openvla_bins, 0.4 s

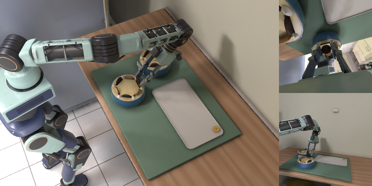R 13 -71 1366, -57 66 49, 41 75 -52, 40. Camera 1180, 1 -58 -82

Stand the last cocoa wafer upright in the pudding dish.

128 132 134 128 128 129 82
